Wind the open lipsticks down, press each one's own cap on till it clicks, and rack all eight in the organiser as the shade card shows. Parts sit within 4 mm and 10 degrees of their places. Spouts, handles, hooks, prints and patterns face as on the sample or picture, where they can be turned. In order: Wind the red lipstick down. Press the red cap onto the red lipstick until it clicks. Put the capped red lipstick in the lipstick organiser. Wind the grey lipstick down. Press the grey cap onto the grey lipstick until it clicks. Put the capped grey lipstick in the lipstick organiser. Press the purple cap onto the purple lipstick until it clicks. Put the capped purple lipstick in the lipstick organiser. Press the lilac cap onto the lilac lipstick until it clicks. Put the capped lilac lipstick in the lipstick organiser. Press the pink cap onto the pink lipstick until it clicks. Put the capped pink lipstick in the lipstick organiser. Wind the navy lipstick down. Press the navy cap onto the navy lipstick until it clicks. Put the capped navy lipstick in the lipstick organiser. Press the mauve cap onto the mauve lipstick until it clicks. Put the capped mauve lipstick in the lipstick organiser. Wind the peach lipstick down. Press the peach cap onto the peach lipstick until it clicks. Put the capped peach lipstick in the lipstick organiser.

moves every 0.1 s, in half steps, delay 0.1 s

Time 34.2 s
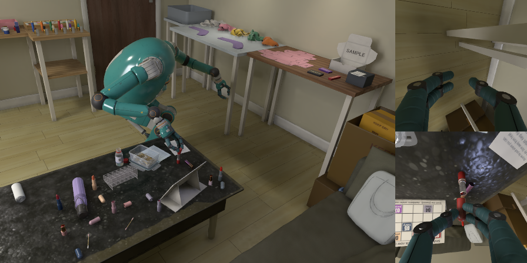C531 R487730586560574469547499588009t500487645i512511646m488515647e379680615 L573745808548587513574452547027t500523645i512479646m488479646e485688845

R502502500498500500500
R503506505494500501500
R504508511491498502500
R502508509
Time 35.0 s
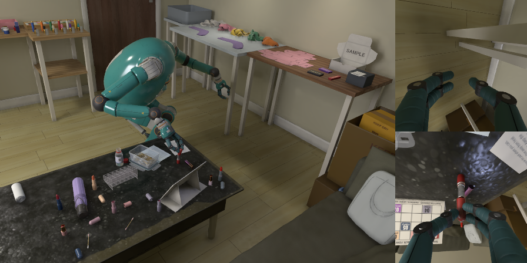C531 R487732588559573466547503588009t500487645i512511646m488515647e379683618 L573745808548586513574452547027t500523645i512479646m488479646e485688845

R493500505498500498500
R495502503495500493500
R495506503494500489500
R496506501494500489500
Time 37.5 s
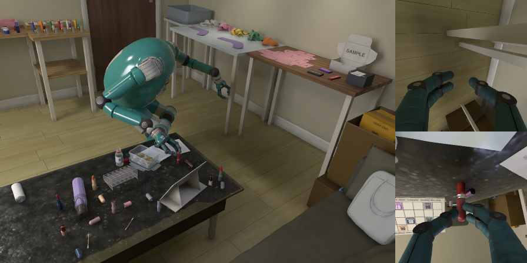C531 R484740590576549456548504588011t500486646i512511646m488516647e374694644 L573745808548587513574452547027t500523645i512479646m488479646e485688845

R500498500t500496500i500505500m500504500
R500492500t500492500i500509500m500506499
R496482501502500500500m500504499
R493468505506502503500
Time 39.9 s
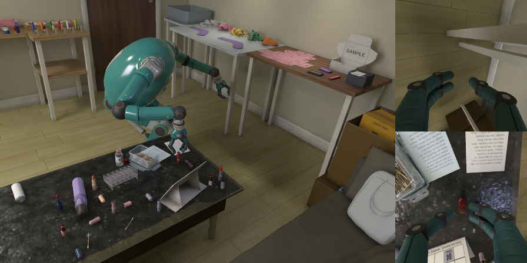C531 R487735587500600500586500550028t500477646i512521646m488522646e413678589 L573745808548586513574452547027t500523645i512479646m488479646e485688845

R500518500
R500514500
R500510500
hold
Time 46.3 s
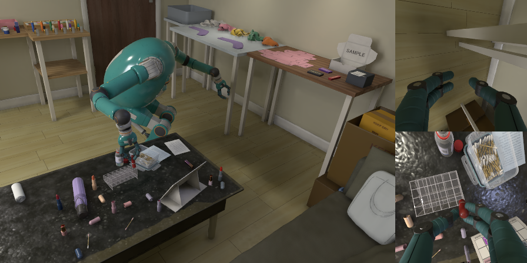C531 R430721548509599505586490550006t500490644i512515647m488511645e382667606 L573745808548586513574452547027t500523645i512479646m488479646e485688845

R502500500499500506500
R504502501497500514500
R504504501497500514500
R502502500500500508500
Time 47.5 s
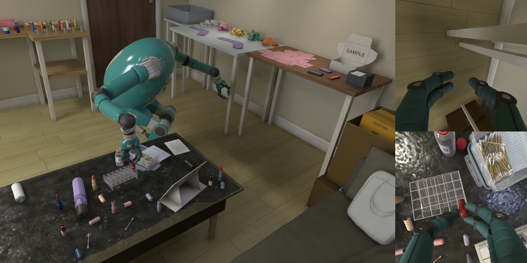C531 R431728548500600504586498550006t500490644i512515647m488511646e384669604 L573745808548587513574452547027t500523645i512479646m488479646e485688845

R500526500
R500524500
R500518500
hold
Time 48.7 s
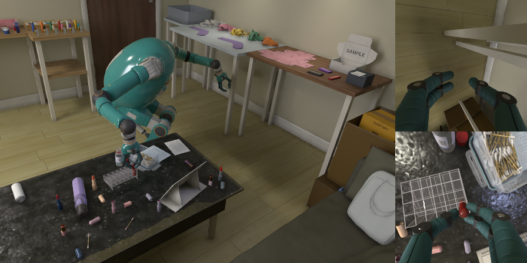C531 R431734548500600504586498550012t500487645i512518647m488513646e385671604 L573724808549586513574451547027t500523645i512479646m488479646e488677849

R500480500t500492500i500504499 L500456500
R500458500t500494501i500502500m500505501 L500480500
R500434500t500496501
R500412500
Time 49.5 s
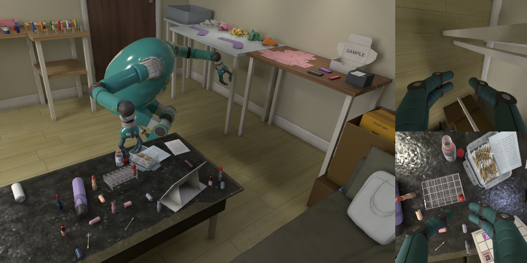C531 R431705548500600504586498550028t500477645i512522647m488522647e382653602 L573715808548586513574452547027t500523645i512479646m488479646e489674850

R500456500e498450498
R500480500e500470498
R500494500
hold
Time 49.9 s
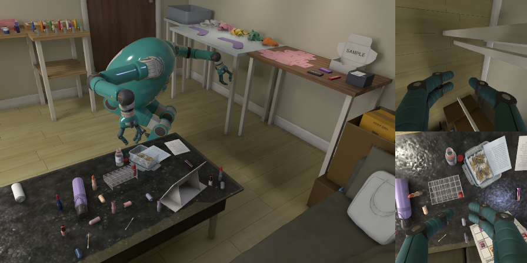C531 R431697549500600504586498550028t500477645i512522647m488522647e382646602 L573715808548587513574452547027t500523645i512479646m488479646e489674850

hold
R500502500 L500502500
R500510500e502508500 L500510500e504508501
R500524500e504522503 L500526500e504524501
R500536500500500502500e507536503 L502540500500500502500e506540501
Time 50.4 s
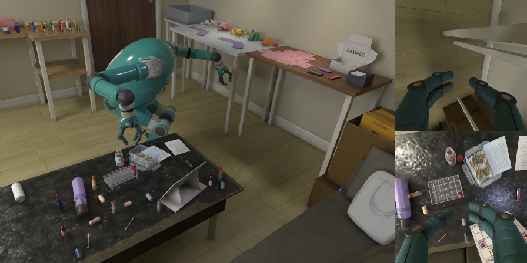C531 R431699548500600504586498550028t500477645i512522647m488522647e382648602 L573717808548587513574452547027t500523645i512479646m488479646e489677850

R502546500e507544503 L502548500e506550501
R502556500e507550505 L500556500e504556501
R500552500e507548505 L500552500e504554501
R500546500e507544505 L500544500e504550501
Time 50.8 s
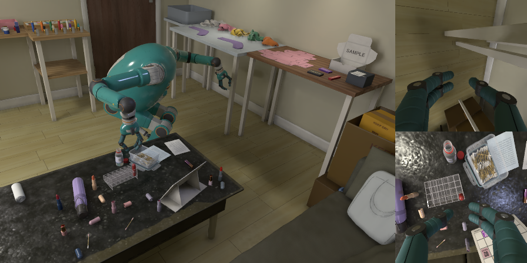C531 R432709548499600504586499550028t500477645i512522647m488522647e384659603 L573729808547587513574453547027t500523645i512479646m488479646e490688850

R500542500e507542505 L500542500e504546501
R500540500e505538505 L500538498e504542501
R500536500e505536505 L500534500e504540503
R500536500e505536507 L500532500e504540503
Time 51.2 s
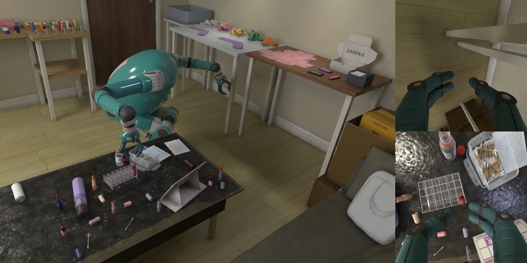C531 R432719548499600504586499550028t500477645i512522647m488522647e385668604 L573738808548587513574452547027t500523645i512479646m488479646e491698851

R498536500500500498500e505536507 L500534500e502544500
R498528500e503530507 L500526500500500498500e502540500
R498516500 L500514502e500526500
hold
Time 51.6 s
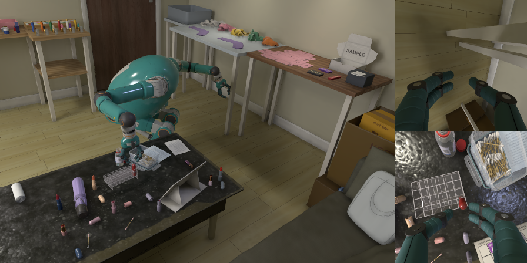C531 R431726548500600504586498550028t500477645i512522647m488522647e386674606 L573744808548587513574452547027t500523645i512479646m488479646e491706851

hold
hold
hold
R502500500
R506484501
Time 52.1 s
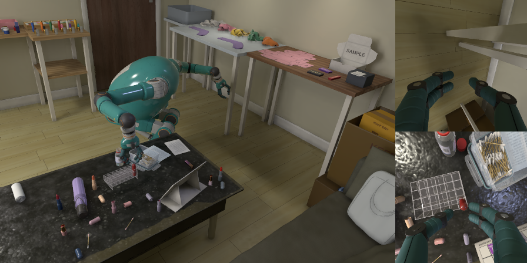C531 R431726548500600504586498550028t500477645i512522647m488522647e386674606 L573744808548587513574452547027t500523645i512479646m488479646e491706851

R516466501500496500500
R546450503498488500500
R579442503498478500500
R601444505498472500500e553450457
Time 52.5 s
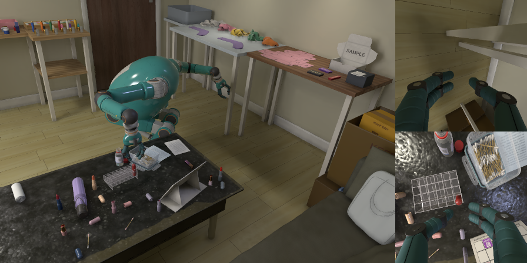C531 R439717549500600503583498556028t500477645i512522647m488522647e391669601 L573744808548587513574452547027t500523645i512479646m488479646e491706851

R615454506498470500500e564446455
R619466507498470498500e573466451
R623474505498468498500e579482450
R623480505498466498500
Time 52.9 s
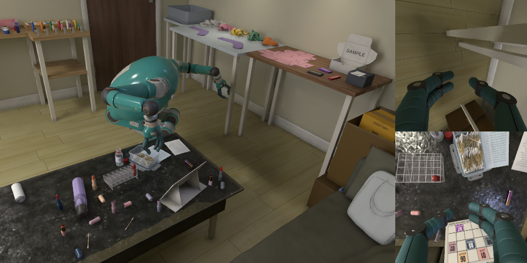C531 R464708550500600503568498573028t500477645i512522647m488522647e406660591 L573744808548587513574452547027t500523645i512479646m488479646e491706851

R623486507498466500500 L500502500
R625492508498468500500
R625496506498468498500
R625502506498468498500
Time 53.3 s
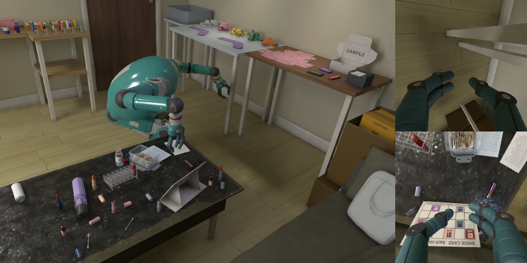C531 R492706552500600502547498588028t500477645i512522647m488522647e429659582 L573744808548587513574452547027t500523645i512479646m488479646e491706851

R621508505498468498500
R621516507496468497500
R623524507496468499500
R619536505498468500500
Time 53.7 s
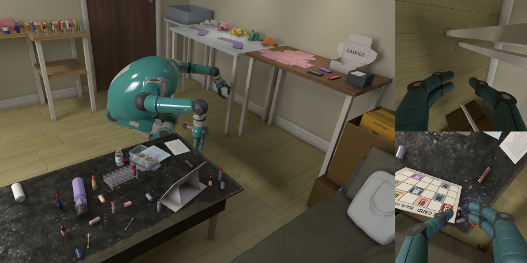C531 R520709553500600501524499597028t500477645i512522647m488522647e454660580 L573744808548587513574452547027t500523645i512479646m488479646e491706851

R611550505498470498500
R593570506498476498500
R571582503498482498500
R541570500498490498500
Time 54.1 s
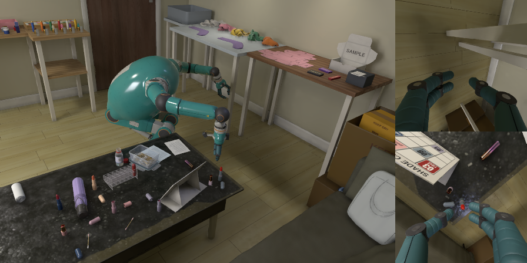C531 R542722555499600501503499600028t500477645i512522647m488522647e475661585 L573744808548587513574452547027t500523645i512479646m488479646e491706851

R515548499
R502524498
R500508500
hold
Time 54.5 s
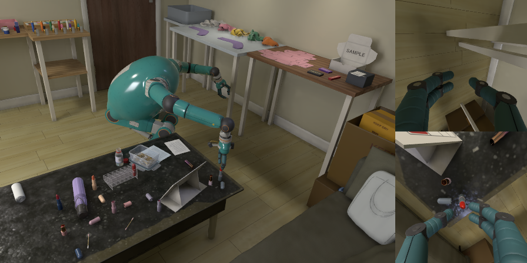C531 R545731554500600500500500600028t500477645i512522647m488522647e478663585 L573744808548587513574452547027t500523645i512479646m488479646e491706851

R498500500
hold
R500510500498498500500
R500522502
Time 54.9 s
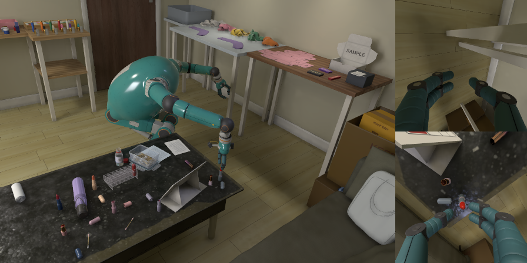C531 R545731554500600500500500600028t500477645i512522647m488522647e477663585 L573744808548587513574452547027t500523645i512479646m488479646e491706851

R498530502
R498532500
R500532500
R500528500
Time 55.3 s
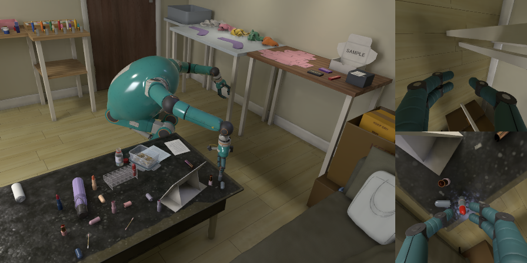C531 R545738555500600499499501600028t500477645i512522647m488522647e478664585 L573744808548587513574452547027t500523645i512479646m488479646e491706851

R500524500
R500518500
R500510500
R500506500
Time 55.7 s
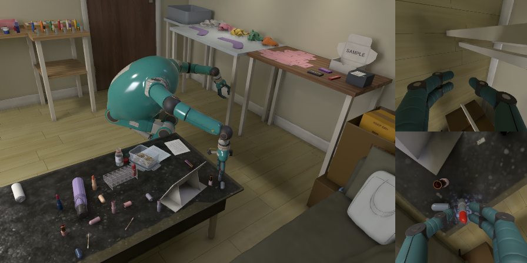C531 R545743555500600499499501600028t500477645i512522647m488522647e479665586 L573744808548587513574452547027t500523645i512479646m488479646e491706851

hold
hold
hold
R500498500t500505500i500494500m500495500
hold
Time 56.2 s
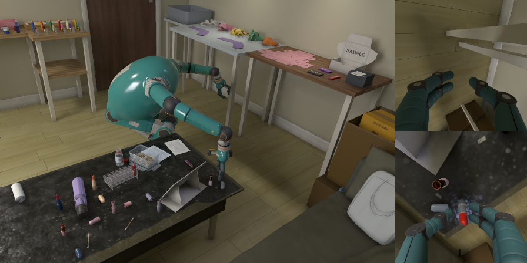C531 R545743555500600500499500600026t500478646i512521647m488521647e479665586 L573744808548587513574452547027t500523645i512479646m488479646e491706851

Rt500505500i500494500m500494500
Rt500505500i500494500m500494500
Rt500505500i500494500m500494500
Rt500505500i500494500m500494500
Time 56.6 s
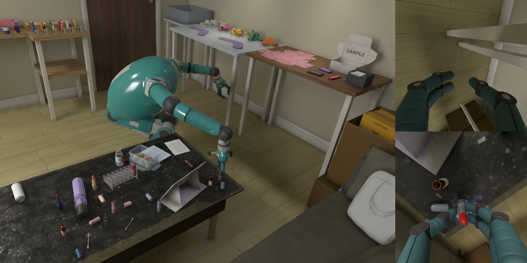C531 R545743555500600500499500600011t500485646i512513647m488513647e479665586 L573744808548587513574452547027t500523645i512479646m488479646e491706851

Rt500505500i500494500m500494500
Rt500501500i500494500m500494500
Rt500503498i500497498m500497498
Rt500507497i500496497m500496497
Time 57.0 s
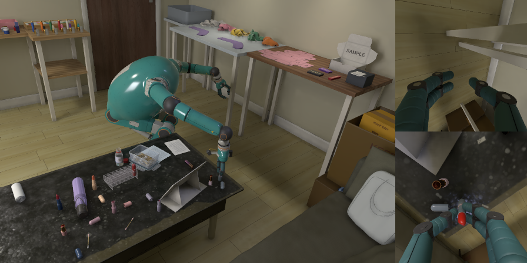C531 R545743555500600500499500600007t500486646i512509648m488510648e479665586 L573744808548587513574452547027t500523645i512479646m488479646e491706851

Rt500511496i500495497m500495497
R500502500t500509496
R500504500i500494497m500493497
R500506500500506500500
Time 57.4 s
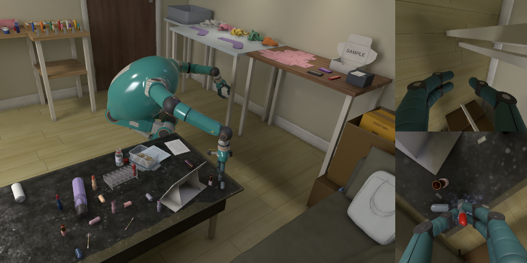C531 R545743555500600500499500600005t500488645i512509646m488510647e479665586 L573744808548587513574452547027t500523645i512479646m488479646e491706851

R500506500502538500500i500494498
R498506500502574502500
R498506502502598502500
R498506502502612502500
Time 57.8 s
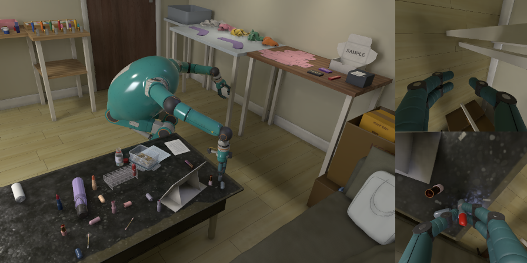C531 R545744555500600500546500589004t500488645i512509646m488510646e479665586 L573744808548587513574452547027t500523645i512479646m488479646e491706851

R496506501502616502500
R497506504502620502500
R497506504502618502500
R499506504502618502500
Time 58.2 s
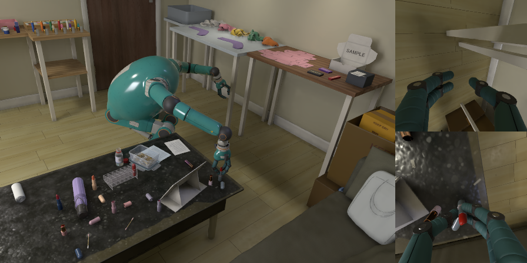C531 R544744555500600499598500522004t500488645i512509646m488510646e478664585 L573744808548587513574452547027t500523645i512479646m488479646e491706851

R499506504504618503500
R499506504504618503500
R501506504502618502500
R501506504502618502500
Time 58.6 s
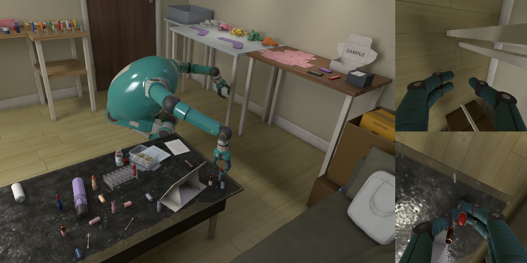C531 R544744556500600499578499438004t500488645i512509646m488510646e479664586 L573744808548587513574452547027t500523645i512479646m488479646e491706851

R502506502502618502500
R502506502504618503500
R502506502504618503500
R504506501502618502500e504504501
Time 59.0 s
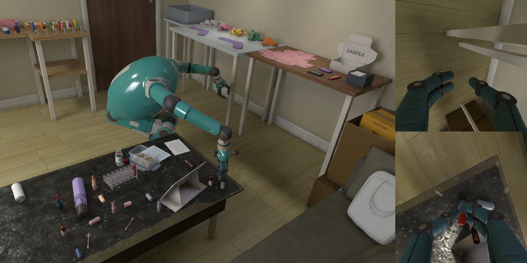C531 R545744556500600500500500400004t500488645i512509646m488510646e479663586 L573744808548587513574452547027t500523645i512479646m488479646e491706851

R502506500502616502500
R502506500502618502500
R502506498502618502500
R502506498502616502500
